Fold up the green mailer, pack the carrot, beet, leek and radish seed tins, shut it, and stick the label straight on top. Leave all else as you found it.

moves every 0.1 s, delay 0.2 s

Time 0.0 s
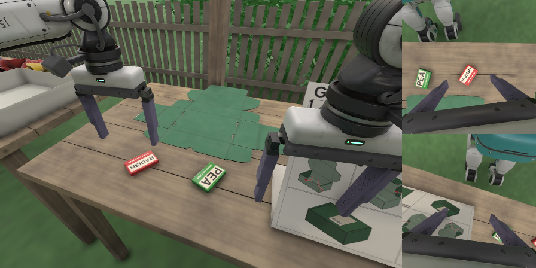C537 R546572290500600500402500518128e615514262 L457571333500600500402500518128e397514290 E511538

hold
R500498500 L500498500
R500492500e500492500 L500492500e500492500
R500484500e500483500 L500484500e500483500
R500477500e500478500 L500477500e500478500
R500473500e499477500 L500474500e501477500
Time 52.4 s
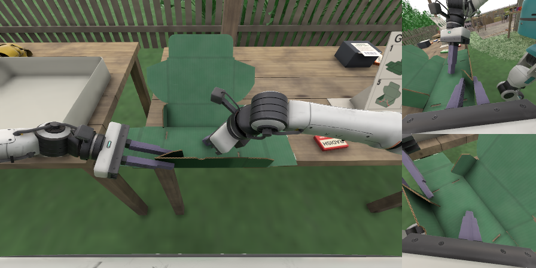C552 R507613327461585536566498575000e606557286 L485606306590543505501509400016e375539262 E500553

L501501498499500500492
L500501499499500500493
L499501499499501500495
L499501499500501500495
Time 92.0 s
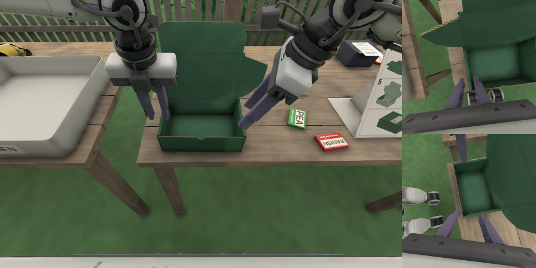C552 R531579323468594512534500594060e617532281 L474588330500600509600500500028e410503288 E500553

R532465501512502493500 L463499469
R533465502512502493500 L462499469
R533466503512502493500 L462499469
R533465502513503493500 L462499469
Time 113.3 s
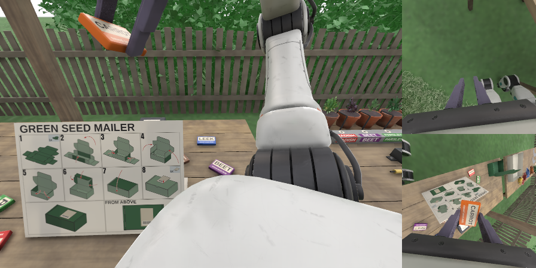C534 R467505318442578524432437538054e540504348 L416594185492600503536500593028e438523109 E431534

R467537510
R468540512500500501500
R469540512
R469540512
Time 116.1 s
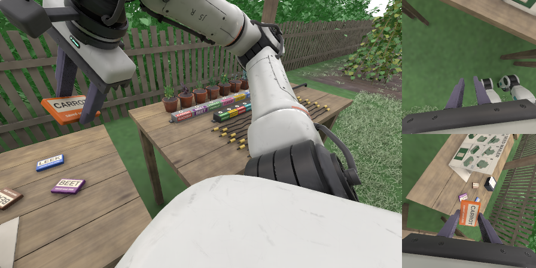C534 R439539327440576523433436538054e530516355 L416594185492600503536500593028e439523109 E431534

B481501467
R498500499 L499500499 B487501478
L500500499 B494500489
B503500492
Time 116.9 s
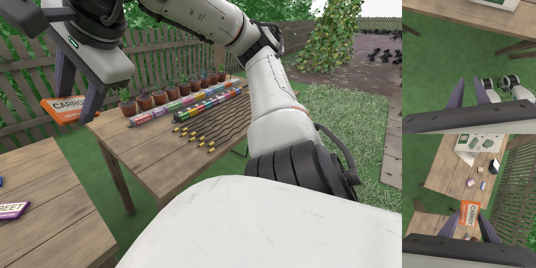C534 R439539327440576524433436538054e534516354 L416593185491600503536500593028e438523110 E431534

L499500501 B544498433
B545497432
B543497436
B538498444
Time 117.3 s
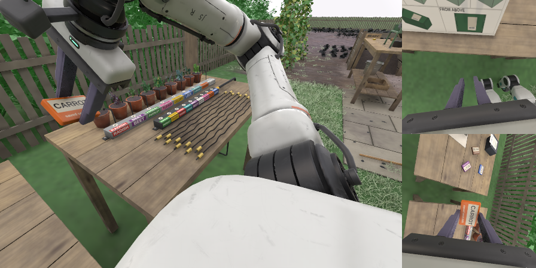C534 R439539327440576523433436538054e534516353 L416594185492600503536500593028e443523107 E431534

B529499456
L501500499 B519499471
R501499499 B508499488
R500499499 L502500498
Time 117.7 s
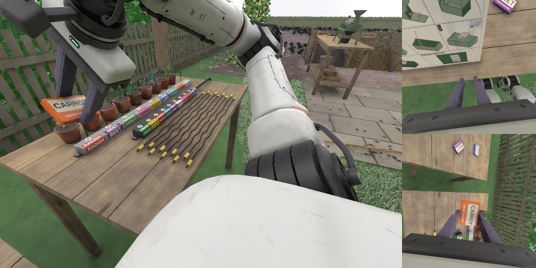C534 R439539327440577523433436538054e535516354 L416594185492600503536500593028e439523109 E431534

hold
hold
L499500501
hold
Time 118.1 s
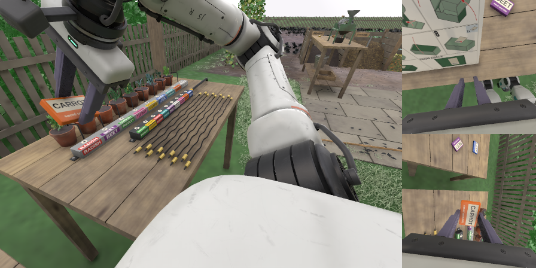C534 R439539327440576523433436538054e534516354 L416594184492600503536500593028e438523109 E431534

hold
hold
E513503
E538510
E571519
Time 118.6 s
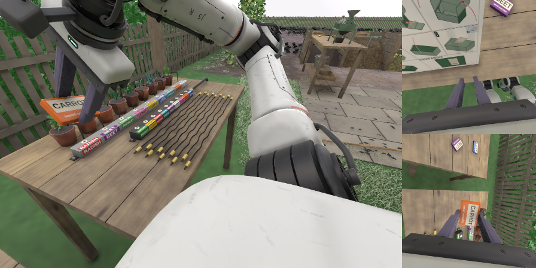C534 R442539329441576525434436540054e538516353 L415593187492600503538500592028e435523111 E433535

E603528
E628534
E643538
E647539
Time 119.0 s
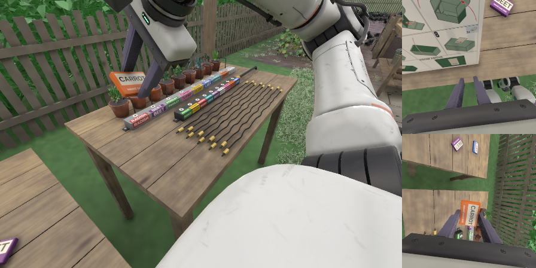C540 R483536345454576545453436561054e581513333 L407591222494600506569500572028e398520144 E454541

E638537
E619532
E590524
E555514
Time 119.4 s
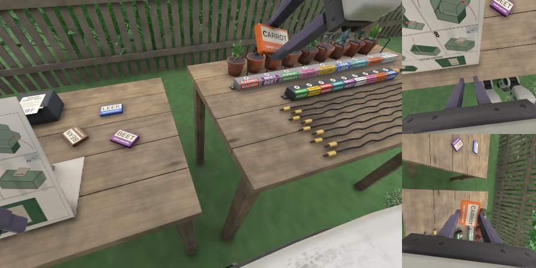C550 R560532334491576564501436577054e630510264 L425587285499600509599500514028e370517229 E492551

hold
hold
hold
hold
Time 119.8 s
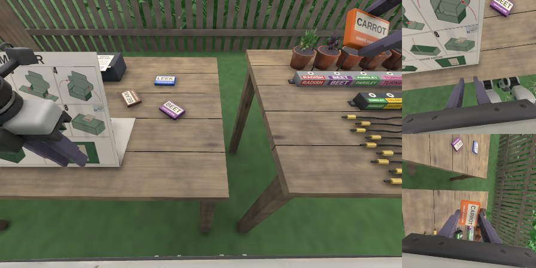C552 R574532326500576564511436576054e634509247 L433586296500600509600500500028e371516248 E500553

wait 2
L521498502503495501500
L542496505506489503504
L548498512507486504500
L544501521507486503512e548467549
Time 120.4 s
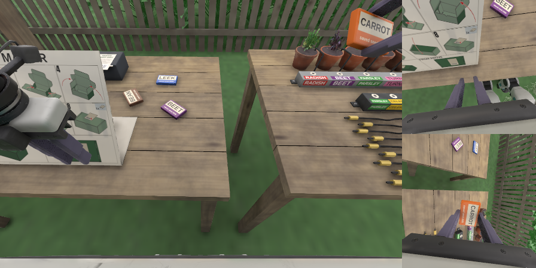C552 R574532326500576564511436576054e634509247 L439586297498599512600501506028e377509257 E500553

L536504531508486502500e548476542
L529506540508485502508e545487537
L524509545508486502500e542495533
L519510548508487502509e540500528
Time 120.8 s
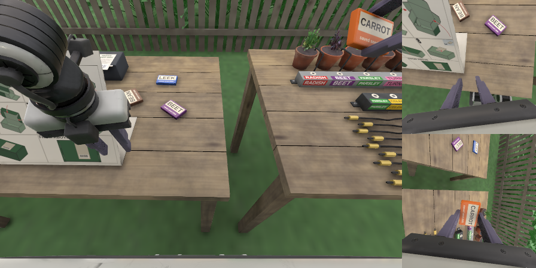C552 R574532326500576564511436576054e634509247 L457587307489597521596505527048e398498277 E500553

L516510549508487502500
L515509549507487502509
L515509548507487503500
L515510549508487503509
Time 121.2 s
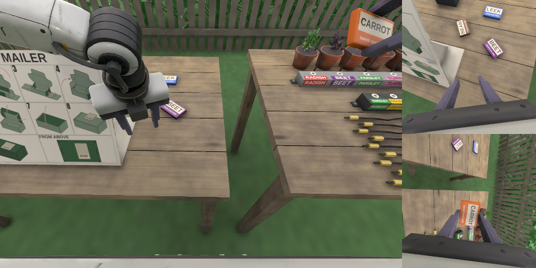C552 R574532326500576564511436576054e634509247 L465591328480594528588505547065e415500289 E500553

L515510549508487503500
L514509549508487503509
L514509549508488503500
L513509545507489503500
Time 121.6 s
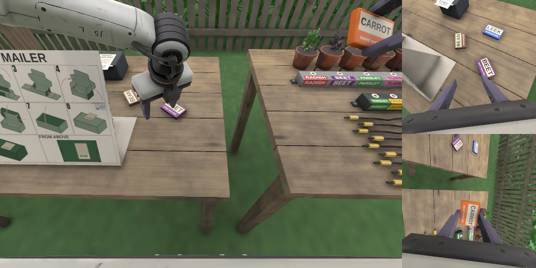C552 R574532326500576564511436576054e634509247 L473596352468589532575503566084e434507297 E500553

L508505528505493501500
L501501510
hold
hold
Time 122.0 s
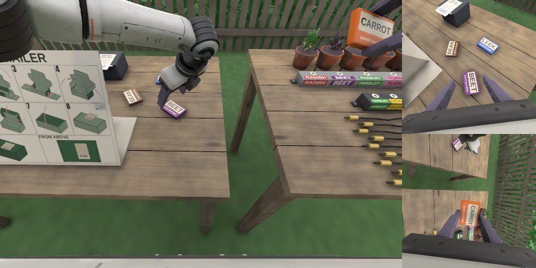C552 R574532326500577564511436576054e633509247 L477599364462586534567500574084e445514299 E500553

hold
hold
hold
L499500500
hold
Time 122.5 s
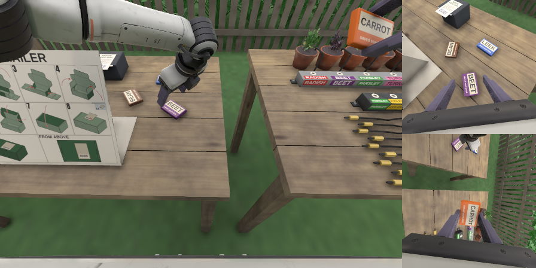C552 R574532326500576564511436576054e634509247 L477598364462586535567500574084e445514300 E500553

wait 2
L500517500500499501500
L500533500500498501500e510517503
L500534500
L500523500
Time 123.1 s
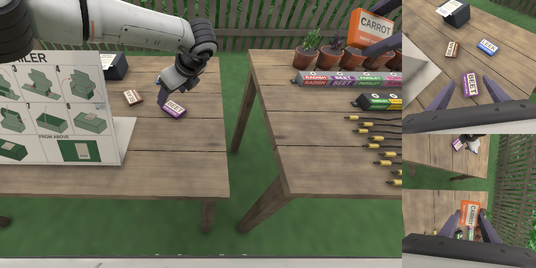C552 R574532326500576564511436576054e634509247 L476604364461586534566500575084e447518301 E500553

L500512499
L500504499500500499500
hold
L500499500500500500460
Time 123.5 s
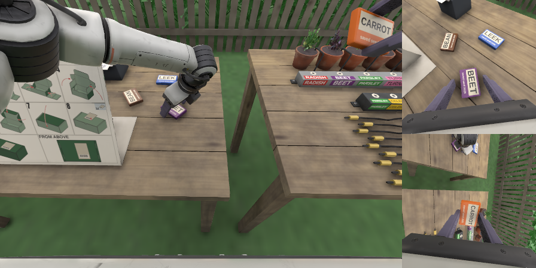C552 R574532326500576564511436576054e634509247 L476612364461586534566500575084e448522301 E500553

L500499501500500500460
L500500500500500500460
hold
L500500500500500500460
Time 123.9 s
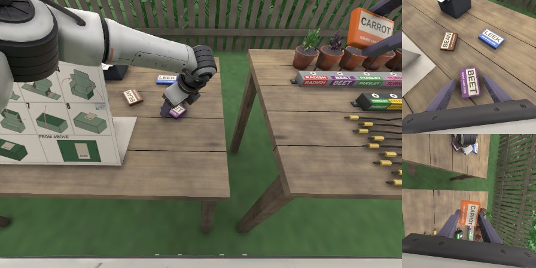C552 R574532326500576564511436576054e634509247 L476612364461586534566500575084e448521301 E500553

L500500500500500500460
L500500500500500500490
L500500500500500500490
L500500500500500500490
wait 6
L501500500
hold
hold
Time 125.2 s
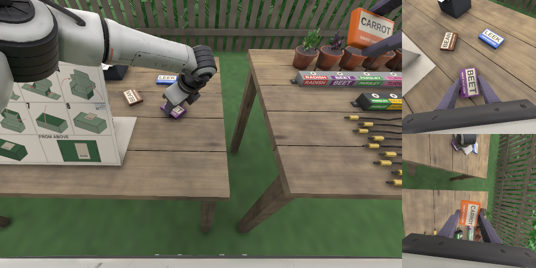C552 R574532326500576564511436576054e634509247 L477612364461586534566500575054e448522301 E500553

hold
L497483492499500499500
L494467483498500498500
L489468470497499496500
L486480459495499495500
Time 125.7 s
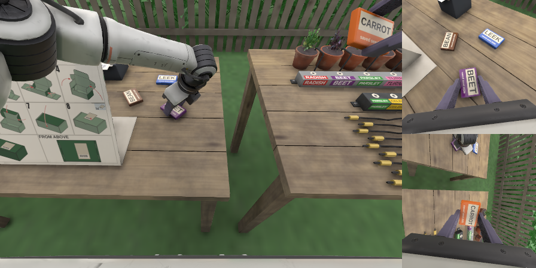C552 R574532326500577564511436576054e634509247 L476605360463587533566500575054e444516300 E500553

L484486454494500494500
L483486453493500494500
L483485453493499494500e463481484
L484486453493499494500
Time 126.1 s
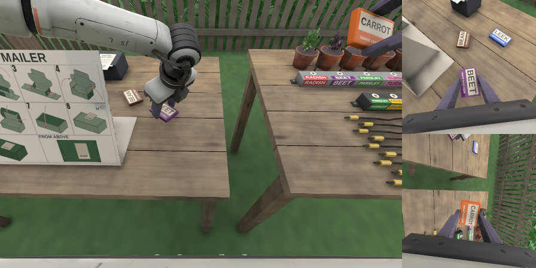C552 R574532326500576564511436576054e634509247 L469597341471592527566499575054e426506295 E500553

L484487453494500494500
L483486453494500494500
L482486454493499494500
L481486454493499494500
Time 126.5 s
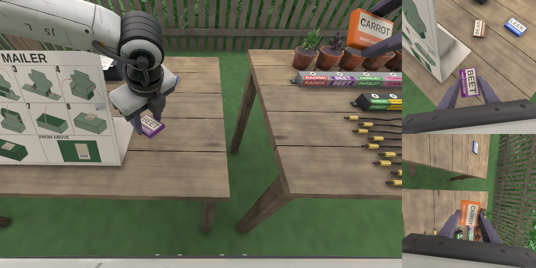C552 R574532326500576564511436576054e634509247 L463592323479596520566499575054e409500286 E500553

L477486457493500494500
L472486461493500494500e457505462
L465487469493500494500e455512456
L459488477493500494500e455522453
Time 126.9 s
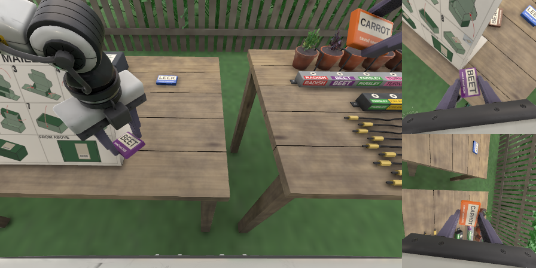C552 R574532326500576564511436576054e634509247 L452585302490599510566499575054e390501271 E500553

L455490486493500494500e460528453
L456492493494500495500e470528459
L472496497496500497500
L489499500
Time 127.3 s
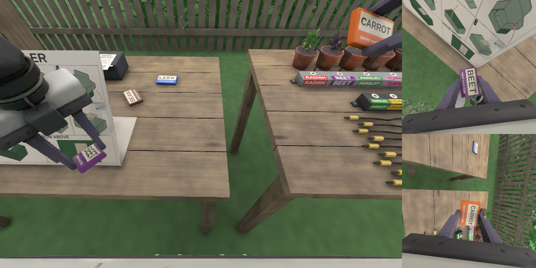C552 R574532326500576564511436576054e634509247 L437581295499600502566499575054e373512251 E500553

hold
hold
hold
B497500505
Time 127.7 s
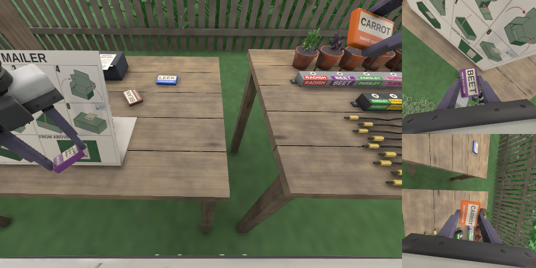C552 R574532326500576564511436576054e634509247 L432580295500600500566500575054e372514249 E500553

B493500513
L500499499 B488500523
R499499499 B484500532
B480499540
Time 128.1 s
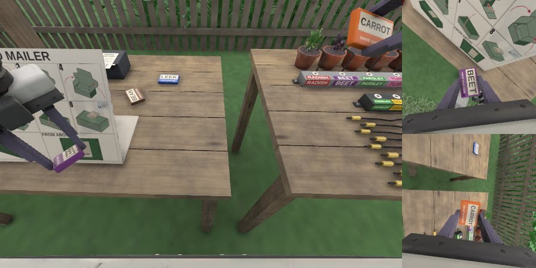C552 R574532326500577564511436576054e634509247 L431580295500600500566500575054e372514249 E500553

R499500500 L499500499 B476499548
B472498555
L499500499500499500500 B469498561
B467498567
